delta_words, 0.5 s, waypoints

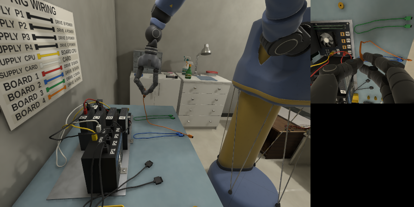R -34 231 665, -9 98 -15, 100 10 1, 0, tips 0 -9 175, 15 10 178, -15 3 176. Base. Camera 1231, 3 41 91, 100 -7 0

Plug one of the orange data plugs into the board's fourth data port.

R left 30 down 30 away 30 tipnear 7 cw 21 tipright 2t500511495i500490496m500496498 B500500500
